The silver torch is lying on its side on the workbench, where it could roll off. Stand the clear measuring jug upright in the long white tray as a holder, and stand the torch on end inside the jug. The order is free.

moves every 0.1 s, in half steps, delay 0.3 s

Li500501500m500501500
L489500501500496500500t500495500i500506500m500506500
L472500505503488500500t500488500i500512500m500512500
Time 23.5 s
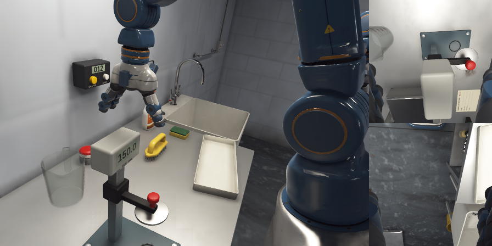C525 R627543427500600500407500537115t500428616i515570617m485570617e656466359 L473557380500600500593500462115t500572616i515429617m485429617e530457355

L452500507506480500500t500488500i500511500m500511500
L433500508507474501500t500490499i500511499m500511499
L423500510507468501500t500490499i500511499m500511499
L422502512507466501500t500489500i500511500m500511500
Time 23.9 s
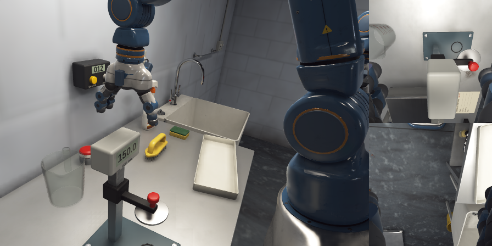C525 R627543427500600500407500537115t500428616i515570617m485570617e656466359 L469557381500600501595500468104t500564617i515438618m485438618e528458356

L422508512509468502500t500488500i500512500m500512500
L422516512509468502500t500488500i500512500m500512500
L421528509507468501500t500488500i500512500m500512500
L420540511507468501500t500488500i500512500m500512500
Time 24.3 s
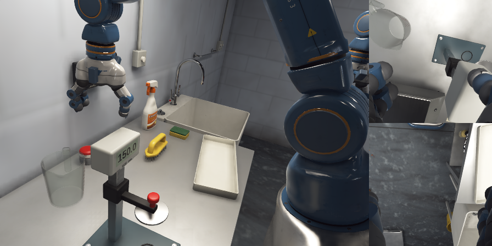C525 R627543427500600500407500537115t500428616i515570617m485570617e656466359 L452558383499600507600502492080t500552616i515450617m485450617e519464363

L424552512509468502500t500496500i500502500m500502500
L428562510509470502500t500494499i500505499m500505499
L435570508506472502500t500497500i500503500m500503500
L443576509506476502500t500496499i500503499m500503499
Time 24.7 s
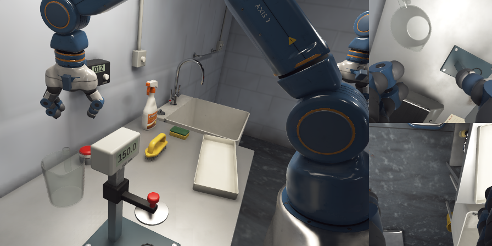C525 R627543427500600500407500537115t500428616i515570617m485570617e656466359 L435565386496599512598502517053t500539616i515463618m485463618e507476369

L448580508506480502500t500489497i500509498m500509498
L455586506504480501500t500499500i500501500m500501500
L459586505504482501500t500494498i500505499m500505499
L462582504504484501500t500502501i500499501m500499501
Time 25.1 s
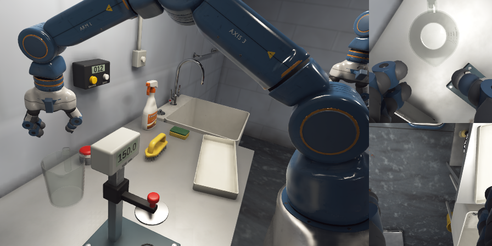C525 R627543427500600500407500537115t500428616i515570617m485570617e656466359 L421581388493599515593501537046t500535616i515466617m485466617e496492372

L468568504503486503500t500498500i500502500m500502500
L478550505503490503500t500503501i500499501m500499501
L487530502
hold
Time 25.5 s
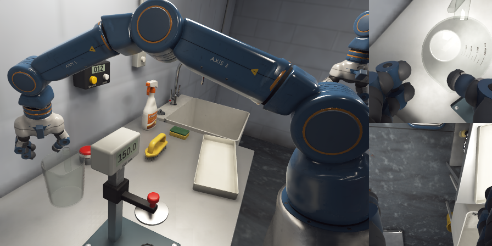C525 R627543427500600500407500537115t500428616i515570617m485570617e656466359 L412600389491598517587500549039t500531615i515469617m485469617e487511372

hold
L500498500
hold
L500504500t500498500i500503500m500503500
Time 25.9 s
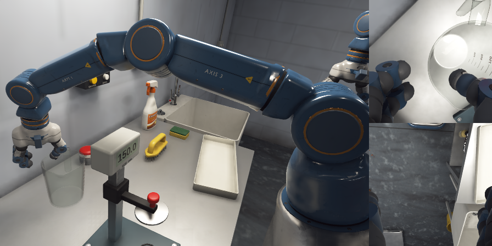C525 R627543427500600500407500537115t500428616i515570617m485570617e656466359 L409605389489598518586500552041t500533615i515469617m485469617e485520371

L499522502500498500500t500496500i500505500m500505500
L499540502
L497554503t500496501
L497558503t500497499i500503499m500503499
L497552503t500499500i500501500m500501500
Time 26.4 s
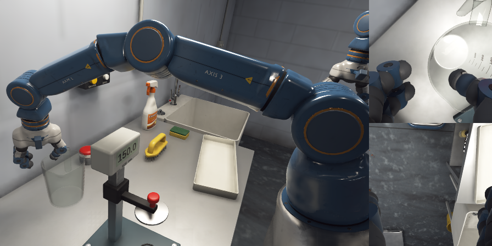C525 R627543427500600500407500537115t500428616i515570617m485570617e656466359 L409607390489598518585500552038t500531615i515471617m485471617e485521371

L499538502t500498499i500502499m500502499
L502518501t500495499i500505499m500505499
L500504500t500499500i500501500m500501500
Lt500501501i500499501m500499501
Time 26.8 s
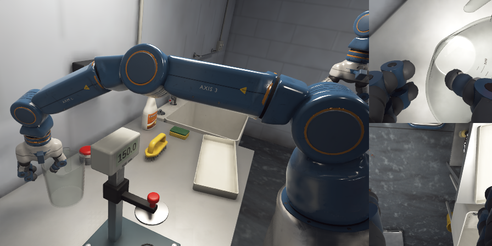C525 R627543427500600500407500537115t500428616i515570617m485570617e656466359 L409619391489598518585500552031t500528615i515474617m485474617e484532370

hold
Lt500499501i500502501m500502501
Lt500496500i500505500m500505500
Lt500495500
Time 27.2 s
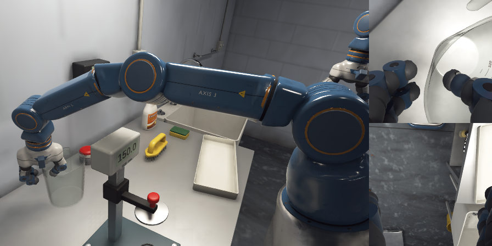C525 R627543427500600500407500537115t500428616i515570617m485570617e656466359 L409622391489598518585500552028t500526615i515475617m485475617e483535370

Lt500495500i500506500m500506500
Lt500495500i500505500m500505500
Lt500495500i500505500m500505500
Lt500495500i500506500m500506500
Lt500495500i500507501m500507501
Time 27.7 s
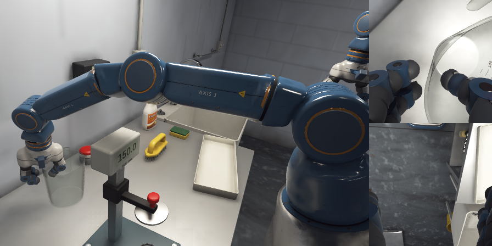C525 R627543427500600500407500537115t500428616i515570617m485570617e656466359 L409622391489598518585500552021t500523616i515479618m485479618e483535370

Lt500495500i500507502m500507502
Lt500495500i500508501m500508501
Lt500495500i500507499m500507499
Lt500495500i500506498m500506498
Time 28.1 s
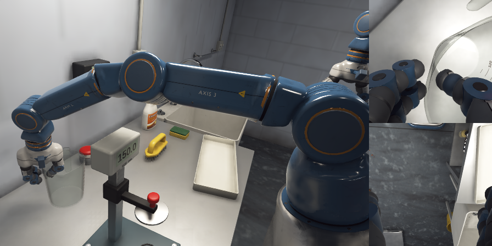C525 R627543427500600500407500537115t500428616i515570617m485570617e656466359 L409622391489598518585500552010t500517616i515485618m485485618e483535370

Lt500499499i500501499m500501499
Lt500492494i500507496m500507496
L500496500t500486489i500513492m500514492
L500486500t500483486i500517489m500518489
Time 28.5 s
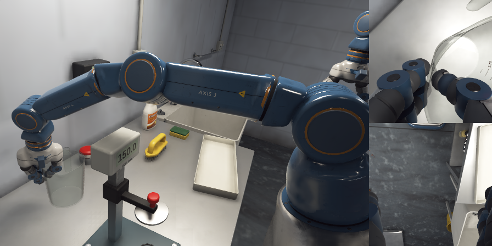C525 R627543427500600500407500537115t500428616i515570617m485570617e656466359 L409622391489598518585500552000t500512617i515491620m485491620e483535370

L500472500t500484487i500516490
L501456498
L501448498
L500450500
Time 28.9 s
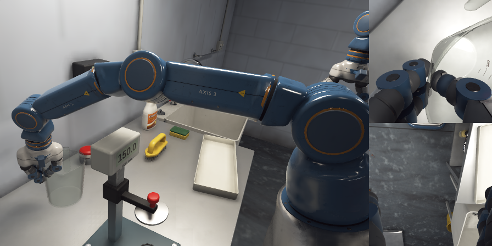C525 R627543427500600500407500537115t500428616i515570617m485570617e656466359 L409621391489598518585500552000t500511615i515492619m485492619e484533370

L500460500
L501476498
hold
hold
